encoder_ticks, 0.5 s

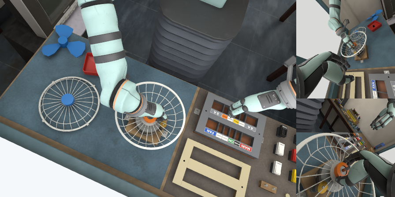R joints 97 25 -122 61 -22 54 69, 513 -17 134, 0 -1 -100, -27 96 -1, 35, tips 13 16 104, 20 63 105, 5 63 105. L joints 84 84 -88 122 99 -40 15, 435 203 252, 0 0 -100, -61 79 0, 22, tips 12 -22 105, 20 -57 106, 5 -57 105. Torso joints 297. Base. Camera 714 -15 756, -38 -5 -93, -38 92 11
3149,2332,660,2737,1793,2659,2829,35,13,16,104,20,63,105,5,63,105,2998,2999,1043,3436,3171,1597,2224,22,12,-22,105,20,-57,106,5,-57,105,297,0,0,2048

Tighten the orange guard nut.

3314,2325,493,3089,2233,1902,3506,20,16,47,94,18,46,101,5,46,100,2997,3000,1043,3437,3172,1598,2221,22,12,-22,105,20,-57,106,5,-57,105,297,0,0,2048
